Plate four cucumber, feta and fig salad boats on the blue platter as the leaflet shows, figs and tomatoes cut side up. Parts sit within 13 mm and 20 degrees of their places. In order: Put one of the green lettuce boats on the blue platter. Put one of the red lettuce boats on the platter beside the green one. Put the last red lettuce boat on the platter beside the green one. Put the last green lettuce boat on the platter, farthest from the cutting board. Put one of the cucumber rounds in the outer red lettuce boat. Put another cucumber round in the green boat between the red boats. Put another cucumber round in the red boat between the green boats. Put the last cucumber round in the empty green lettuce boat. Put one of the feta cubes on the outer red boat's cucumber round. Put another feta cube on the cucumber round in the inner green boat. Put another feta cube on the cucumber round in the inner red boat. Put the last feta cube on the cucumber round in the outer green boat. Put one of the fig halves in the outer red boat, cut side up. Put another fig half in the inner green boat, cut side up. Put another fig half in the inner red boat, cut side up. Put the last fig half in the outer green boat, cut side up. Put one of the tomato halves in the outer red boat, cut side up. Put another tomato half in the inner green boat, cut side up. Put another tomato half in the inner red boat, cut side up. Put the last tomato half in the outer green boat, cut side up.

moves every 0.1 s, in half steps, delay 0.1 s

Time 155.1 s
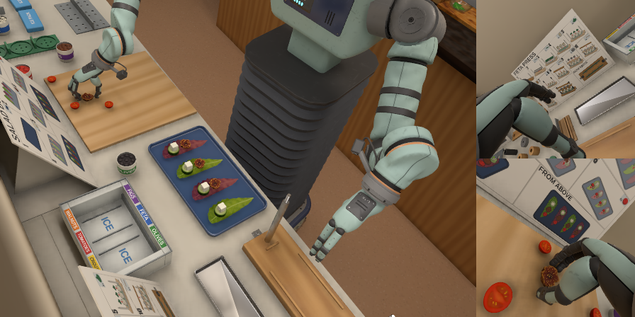C548 R425717482500600500405500470032t513517605i518561606m503562605e461626546 L570652345500600500568500573080t513510603i518411604m503410605e614658404

Rt501507498i499497498
hold
R502486500t500507499i500495499m501497500
R502466500i500494499e492474501
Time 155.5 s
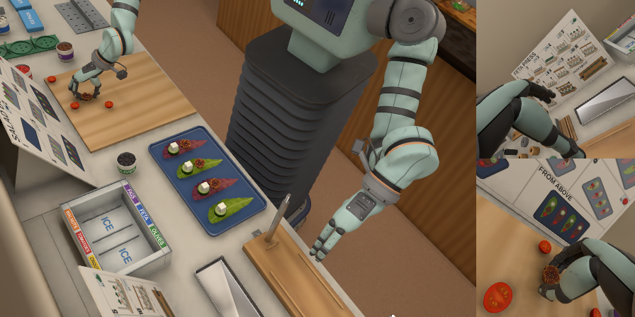C548 R425716482500600500405500470028t513520604i518560605m503561604e461626547 L570652345500600500568500573080t513510603i518411604m503410605e614659404

R513444494500496500500
R531424479500488500500
R557428459500478500500
R584456439500472500500
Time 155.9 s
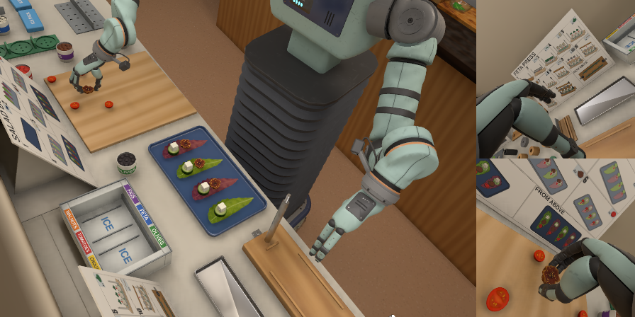C548 R430704479500600500407500464027t512520604i518559605m504560605e459617549 L570651345500600500568500573080t513510603i518411604m503410605e614659404

R600478426502466500500
R604490422502462500500e499512450
R604496422500460500500e500512445
R606498424500458498500e503518441
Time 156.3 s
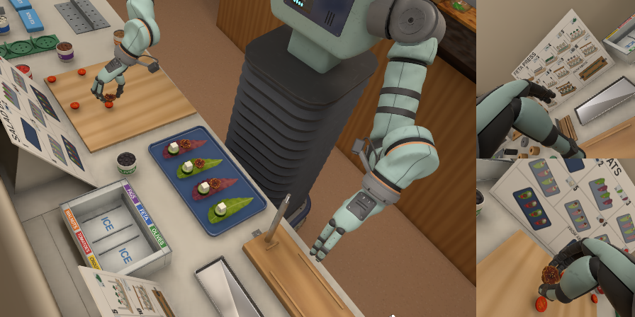C548 R451700462499600501420500441027t512520604i518559605m504560605e459619539 L570652345500600500568500573080t513510603i518411604m503410605e614659404

R606498426500458498500e507520438
R604496426498456500500e510516434
R604498426498454500500e515514427
R604498424500454498500
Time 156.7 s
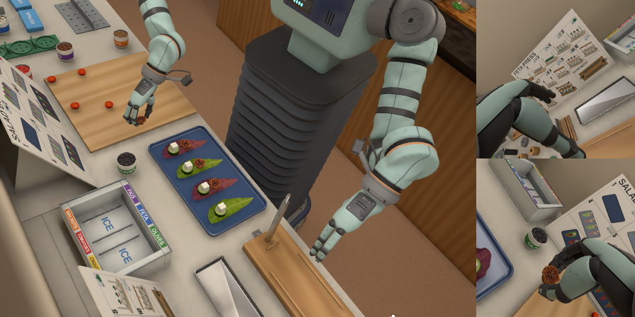C548 R475700445499600500444500417027t512520604i518559605m504560605e462623524 L570652345500600500568500573080t513510603i518411604m503410605e614659404

R604496424500456498500
R604496424500456498500
R602496426500456498500e538502414
R602496426498458500500e544498413
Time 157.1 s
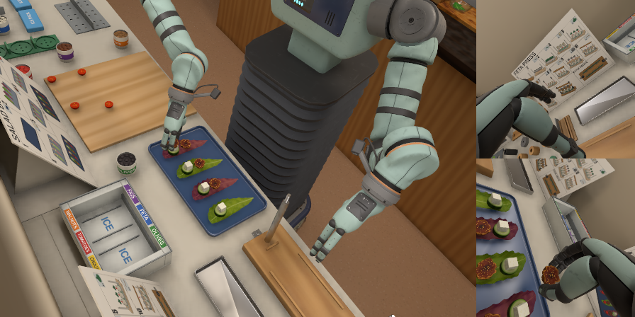C548 R498700428500600501475501403027t512520604i518559605m504560605e469625505 L570652344500600500568500573080t513510603i518411604m503410605e614659404

R602496426498460500500e554498411
R604498426500462498500e562498414
R600500426500466498500e571500419
R595508431498470498500e580506425
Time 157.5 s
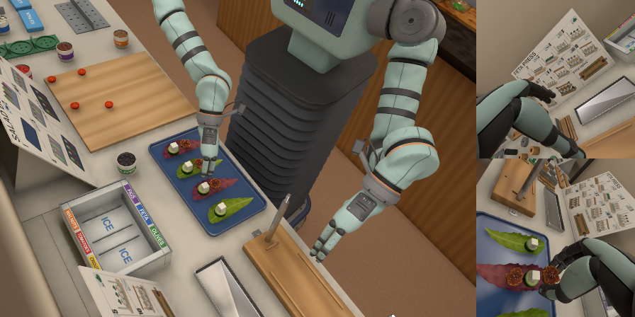C548 R521700411500600501506501400027t512520604i518559605m504560605e483624486 L570652344500600500568500573080t513510603i518411604m503410605e614659404

R573520449498478500500
R542532471498486500500
R517530489498492498500t501507499i500496500
hold
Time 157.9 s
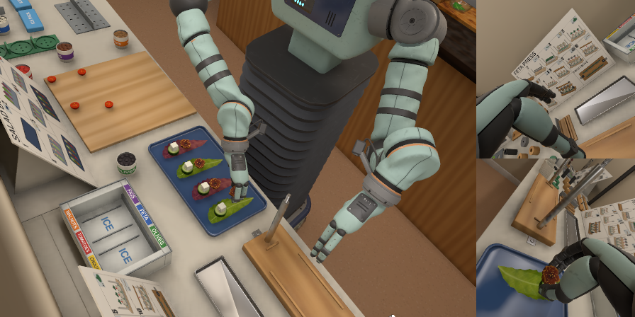C548 R535705401499600501521501402027t512520604i518559605m504560605e493627479 L570652344500600500568500573080t513510603i518411604m503410605e614659404

R496500503
R498498502
hold
R500506502
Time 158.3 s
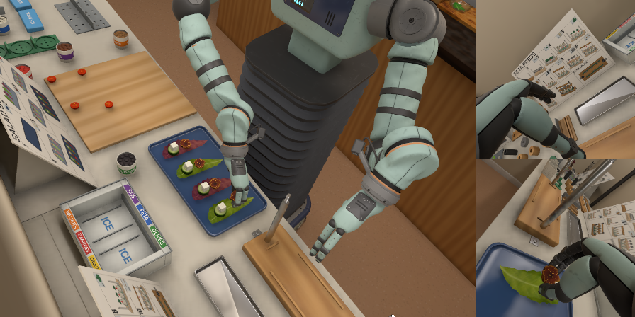C548 R535707401500600500522500402027t513520605i518559606m504560605e495629478 L570652344500600500569500573080t513510603i518411604m503410605e614659404

R499524504
R499536504
R499536504
R499526504
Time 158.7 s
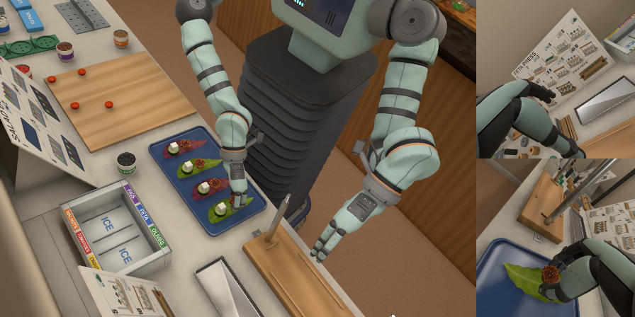C548 R535714401500600501522500402027t513520605i518559606m504560605e498634479 L570652344500600500568500573080t513510603i518411604m503410605e614659404

hold
hold
hold
hold
hold
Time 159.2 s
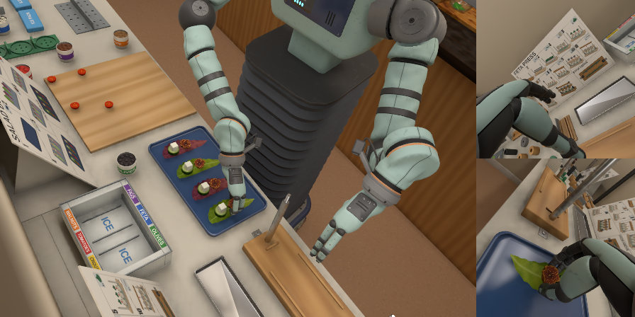C548 R535716401500600500522500402027t513520605i518559606m504560605e498635479 L570652344500600500568500573080t513510603i518411604m503410605e614659404

R499498504
hold
R499496504
hold
R501496504
Rt501505499i500497499m499498499
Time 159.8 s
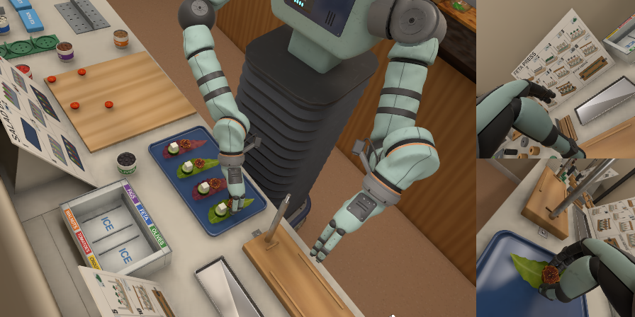C548 R535716401500600500522500402027t513520605i518559606m504560605e498635479 L570652344500600500568500573080t513510603i518411604m503410605e614659404

Rt500502500i500499500m500499500
R501498504t500499500i500501500m500501500
Rt500499500i500501500m501502500
Rt500498500i500502500m500502500
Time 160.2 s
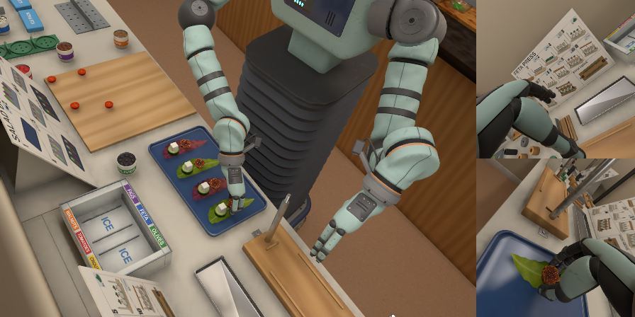C548 R535717401500600500522500402030t513519605i518561606m504561605e498635479 L570652344500600500568500573080t513510603i518411604m503410605e614659404

Rt500498500i500502500m500502500
R500494502m500502500
R500478502m500501500
R497456507m500499500
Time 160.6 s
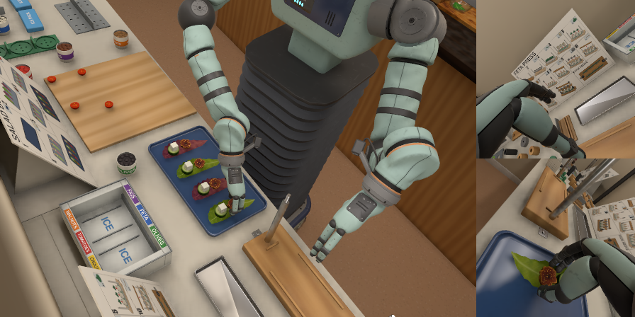C548 R535716401500600500522500402033t513517605i518562606m504563605e498635479 L570652344500600500568500573080t513510603i518411604m503410605e614659404

R483434519498504500500m500499500e455458509
R465424534500510500500i499500500
R438442556500516500500
R414466573500520500500
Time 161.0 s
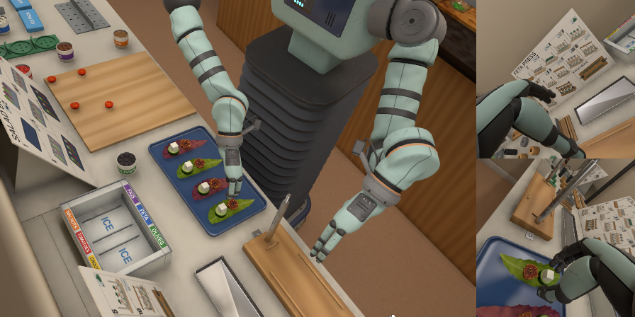C548 R526701408500600499514499401033t513517605i518563606m504562605e484625486 L570652344500600500569500573080t513510603i518411604m503410605e614659404

R403486583502522500500
R401496585502522500500e436490584
R401498583502524500500i500499500e444488587
R403500583502526500500e451490590
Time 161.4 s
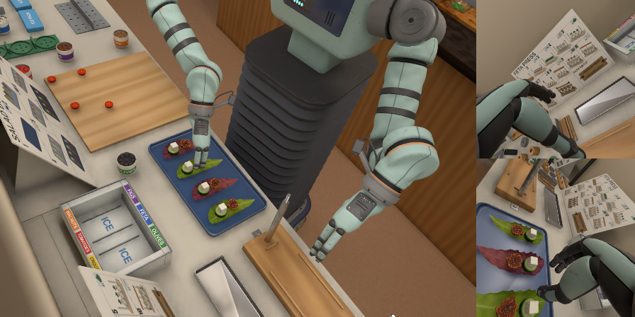C548 R508699423500600499500499400033t513517605i518563606m504562605e471624500 L570652344500600500569500573080t513510603i518411604m503410605e614659404

R401500583500528500500e459490593
R401500583500528500500
R401498585502526500500
R403500585502526500500
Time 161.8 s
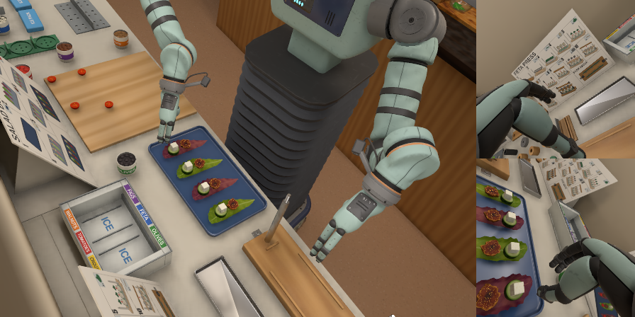C548 R486700441500600499479499402032t513517605i517562606m504562605e462622521 L570652344500600500569500573080t513510603i518411604m503410605e614658404

R403500583502526500500e487476579
R403498581500526500500e492474572
R405498581500524500500e496472571
R405498581500522502500
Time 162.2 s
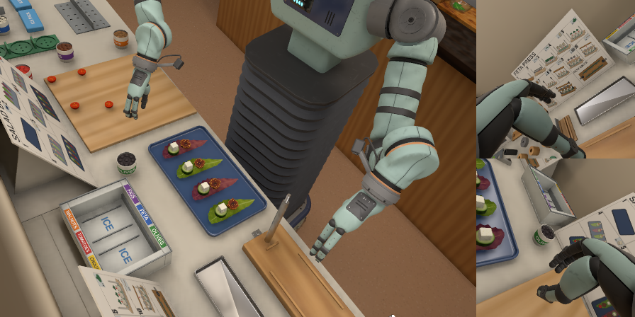C548 R464700459500600499460499408032t513517605i517562606m504562605e459617540 L570652345500600500569500573080t513510603i518411604m503410605e614659404

R408502576500520502500
R417508569502516500500
R443520551502512500500
R468526529
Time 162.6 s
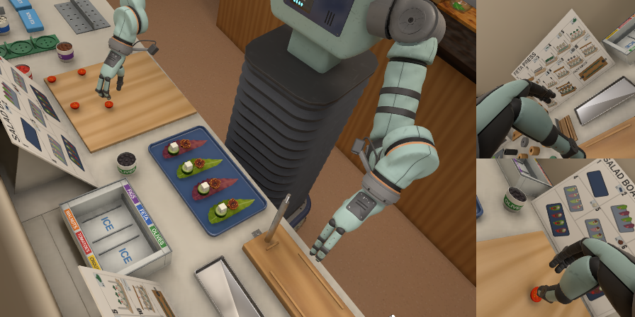C548 R443702476500600500447500415032t513517605i517562606m504562605e460613554 L570651345500600500568500573080t513510603i518411604m503410605e614659404

R488516512500504502500
hold
R504498501500500500500
hold
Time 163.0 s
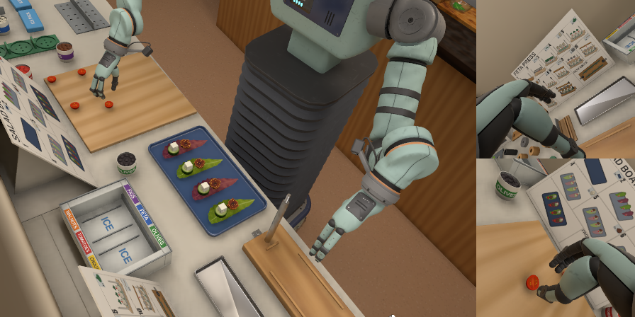C548 R441705477500600500446500416032t513517605i517562606m504562605e460614554 L570652345500600500568500573080t513510603i518411604m503410605e614659404

hold
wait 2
R502498498
R504498497
hold
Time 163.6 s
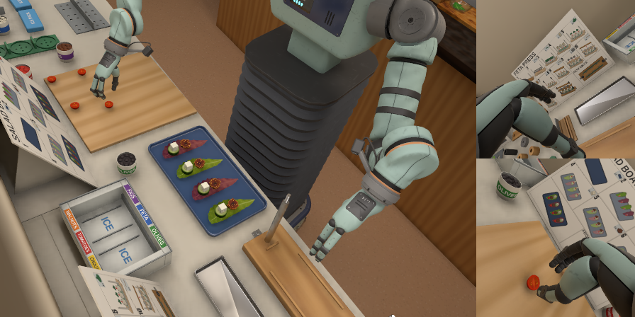C548 R441705477500600500446500416032t513517605i517562606m504562605e460614554 L570652345500600500568500573080t513510603i518411604m503410605e614659404

hold
hold
R502508502t500498500i500502500m500502500
R502522502
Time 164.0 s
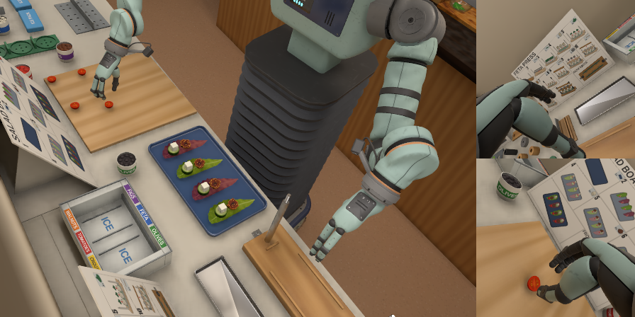C548 R442706477500600500446500416033t513517605i517562606m504562605e460615554 L570652345500600500568500573080t513510603i518411604m503410605e614659404

R502532500m500501500
R500540500
R500534502
R502524502
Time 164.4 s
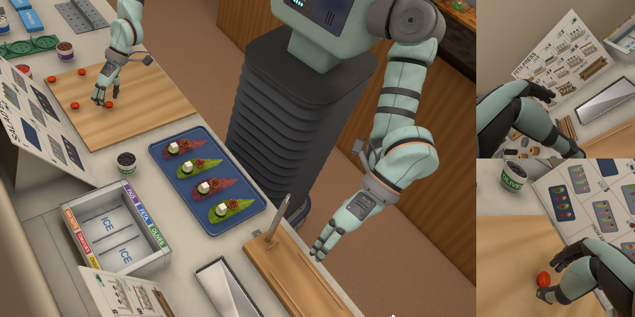C548 R442714477500600500446500416036t513515605i518564606m504564605e461622552 L570652345500600500568500573080t513510603i518411604m503410605e614659404

R502512502
hold
hold
Rt500504500i500496500m500497500
Rt500509500i500490500m500492500
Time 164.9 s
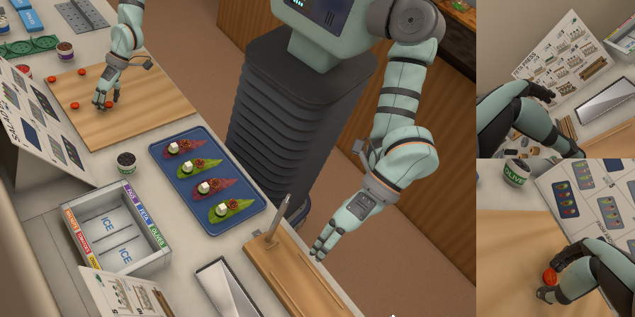C548 R442716477500600500446500416036t513515605i518564606m504563605e461624552 L570652345500600500568500573080t513510603i518411604m503410605e614659404

Rt500512500i500488500m500488500
Rt500505499i500496499m500499500
Rt500500499i500498500m500499500
Rt500504499i500495499m500498499
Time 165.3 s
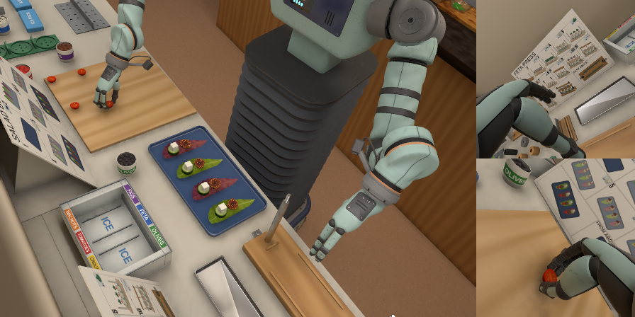C548 R442716477500600500446500416020t513523605i518555606m504556605e461624552 L570652345500600500568500573080t513510603i518411604m503410605e614659404

Rt501508498i500492498m500495499
Rt501506499i500494498m500497499
R502494502i500496499m500499500
R502480502
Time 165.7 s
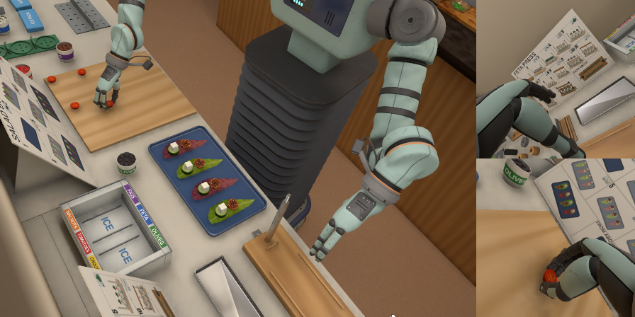C548 R442716477500600500446500416018t513523604i518553605m504554605e461623552 L570652345500600500568500573080t513510603i518411604m503410605e614659404

R504460499e494468501
R519438493500492500500i499495499e493452505
R539426488500480500500e493444505
R569442476500470500500e493458495
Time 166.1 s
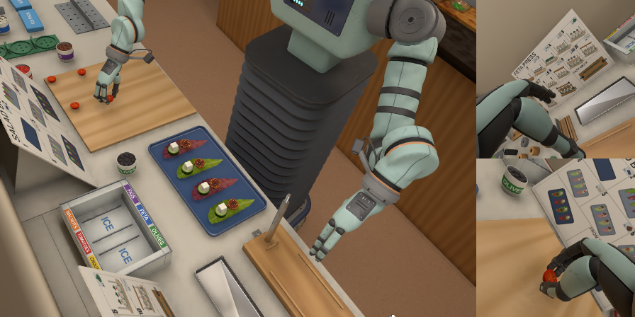C548 R444706476500600500450500414018t513523604i518554606m504554605e460614554 L570652345500600500568500573080t513510603i518411604m503410605e614659404

R598464465500464500500t501507499e495482481
R612482461500458500500i500494498m500498499e495498468
R613492459500454500500
R615498459502452498500
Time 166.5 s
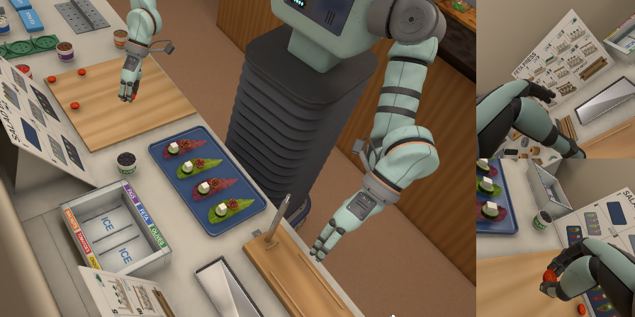C548 R462700469499600499472499404018t513524605i517553606m504554605e459612550 L570651345500600500568500573080t513510603i518411604m503410605e614658404

R615498459502452498500t501508498
R613498459500452500500
R611500459500454500500
R606508464500462498500e508514418
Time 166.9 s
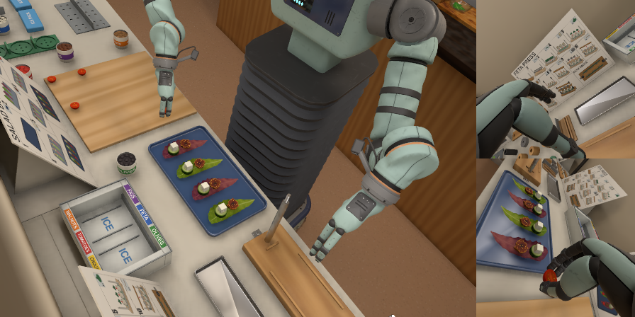C548 R488700460499600500509500400017t513524605i518553605m504554605e458614537 L570652345500600500568500573080t513510603i518411604m503410605e614658404

R592518468500468498500
R560528479500478500500
R529532492500488500500
R510520501500494498500
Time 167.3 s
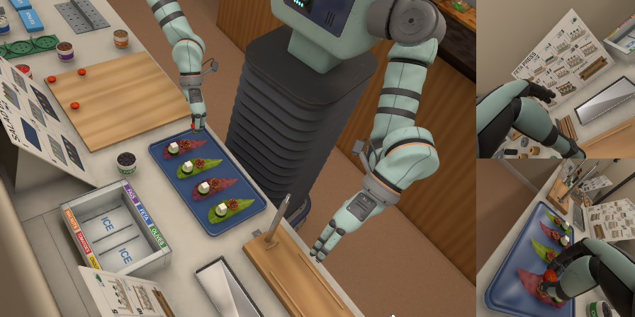C548 R507705453499600500533500406017t513524604i518553606m504554605e461620521 L570652344500600500568500573080t513510603i518411604m503410605e614659404

hold
hold
hold
hold
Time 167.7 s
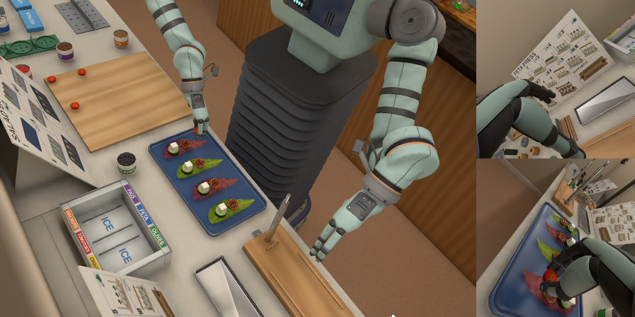C548 R508707453500600500535500406017t513524604i518553606m504554605e462621521 L570652344500600500568500573080t513510603i518411604m503410605e614659404

hold
R500498502
R498498502
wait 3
R502508502
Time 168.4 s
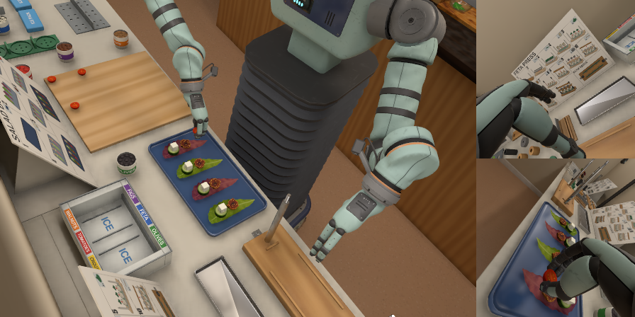C548 R508707453500600500535500406017t513524604i518553606m504554605e462621521 L570652344500600500568500573080t513510603i518411604m503410605e614659404

R502518502
R500528502
R502534502
R502528502
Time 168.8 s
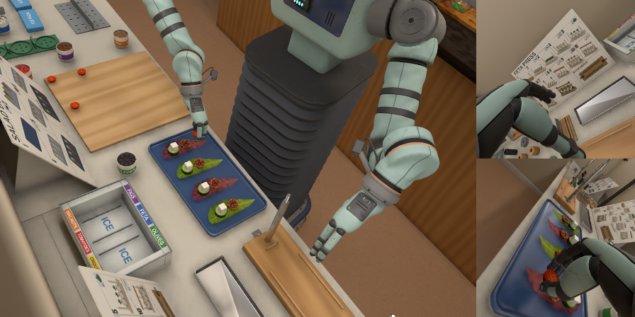C548 R508713453500600500535500406017t513524604i518553606m504554605e463626521 L570652344500600500568500573080t513510603i518411604m503410605e614659404

R500520502
R500510502
hold
hold
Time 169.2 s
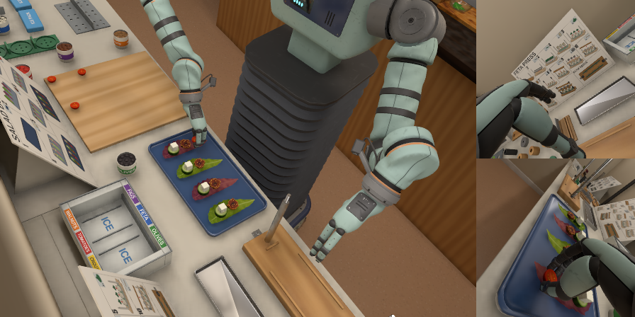C548 R508717453500600500535500406017t513524604i518553606m504554605e464629521 L570652344500600500568500573080t513510603i518411604m503410605e614659404

Rt500505499i500496499
R500498502t500502500i500499500m500499500
Rt500499500i500501500m500501500
Rt500499500i500501500m500502500
Rt500498500i500502500m500502500
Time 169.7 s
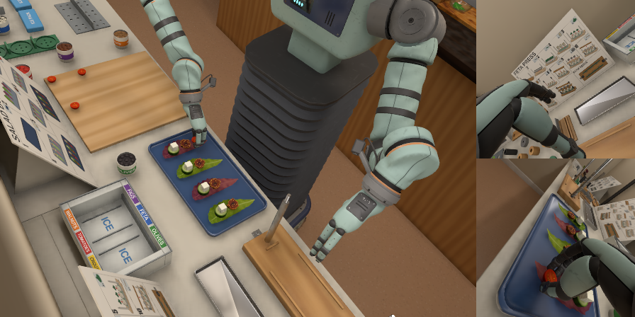C548 R508717453500600500535500406020t512522605i518554606m503554605e464629521 L570652344500600500568500573080t513510603i518411604m503410605e614659404

R500494502t500498500i500502500m500503500
R500478502t500496500i500504500m500504500
R498458502500502500500t500498500i500504500
R483436507500512500500
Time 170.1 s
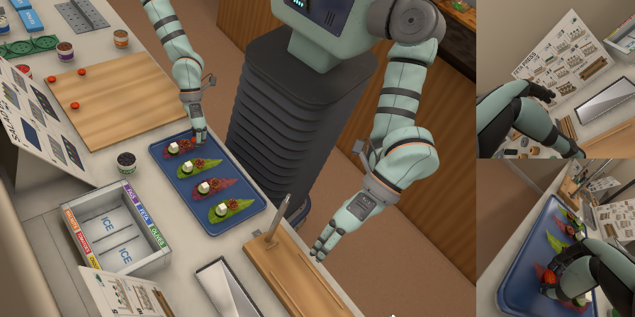C548 R508714453500600500535500406026t512520605i518558606m503558605e463625521 L570652344500600500568500573080t513510603i518411604m503410605e614659404

R457422512500522500500
R424440519500532500500
R395464526500542500500
R381484530500548500500e493476560
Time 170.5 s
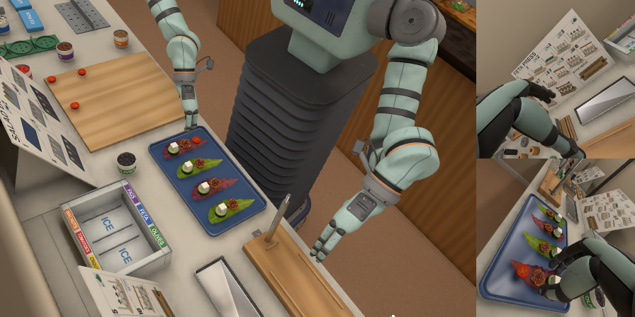C548 R495701455500600500515500401028t512519605i518560606m503559605e459616533 L570652344500600500569500573080t513510603i518411604m503410605e614659404

R379494528500552500500
R377498528500554500500
R377498528498556502500
R379496528498556502500
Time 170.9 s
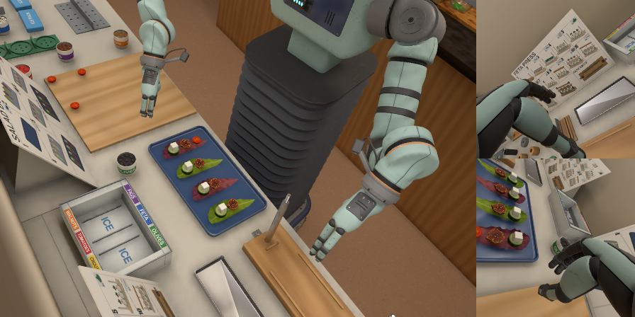C548 R467700461501600500475500403028t512519605i518560606m503559605e458614544 L570652345500600500569500573080t513510603i518411604m503410605e614659404

R379498528500554502500
R379498528500552500500e500498502
R379498528500550502500e499496492
R386502525500544502500e497502482
